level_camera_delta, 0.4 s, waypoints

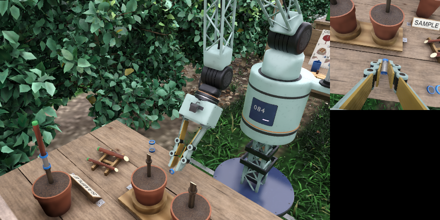R 57 638 709, -39 81 -44, -74 0 67, 18. Base. Camera 698, 1 51 86, 100 -2 0

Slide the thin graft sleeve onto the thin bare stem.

R498442497508462521497
